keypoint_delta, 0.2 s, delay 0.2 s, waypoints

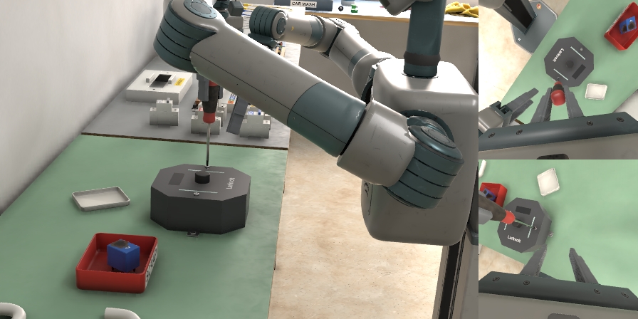R 11 537 1680, -27 91 -31, -6 31 95, 58. L -42 425 1567, -1 100 0, -76 -1 -65, 28. Base. Camera 1512, 2 34 94, 100 -5 0

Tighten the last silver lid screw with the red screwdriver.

R500501501500500500499500500 L499490500525500517479500483 B500500500
